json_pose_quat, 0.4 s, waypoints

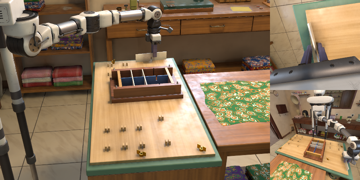R 795 443 49, 0 0 -100, 12 -99 0, 20. Base. Camera 572 -1279 743, 6 88 -46, 100 -8 -2
{"arm": {"position": [0.795, 0.443, 0.049], "rotation": [0.001, 0.998, 0.059, 0.001], "gripper": 0.020}, "base": [0.000, 0.000, 0.000]}

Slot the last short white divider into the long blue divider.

{"arm": {"position": [0.796, 0.443, 0.048], "rotation": [0.001, 0.998, 0.059, -0.003], "gripper": 0.000}}
